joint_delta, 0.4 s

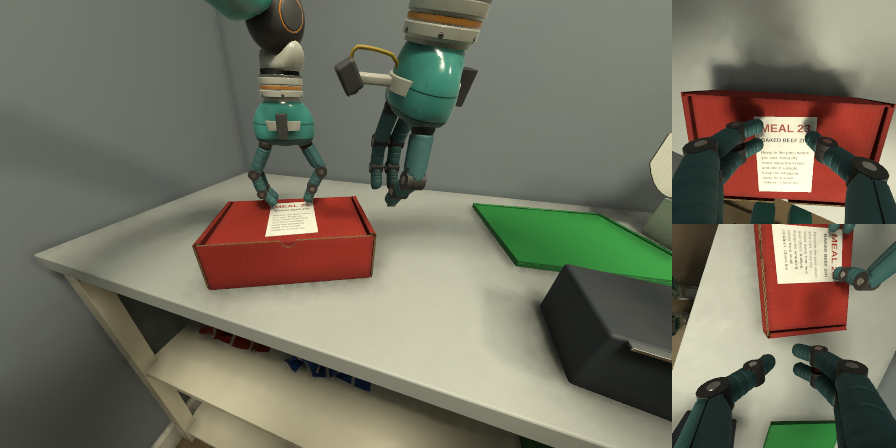R joints 126 46 -119 108 -83 43 -106, 480 -70 971, 28 10 -95, 95 11 29, 18, tips 0 -18 146, 12 17 147, -12 17 146. L joints 113 29 -118 64 -56 62 -39, 574 81 924, 5 3 -100, 12 -99 -2, 45, tips 0 32 145, 12 -30 146, -12 -30 146. Torso joints 482. Base. Head 0 28. Camera 199 0 1065, 88 0 -47, 0 -100 0

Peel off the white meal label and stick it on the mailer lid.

R476540509463552530396501i500500500m500500500 L492496499498497493501501t500501501i500500500m500500500 B500500500 E500500
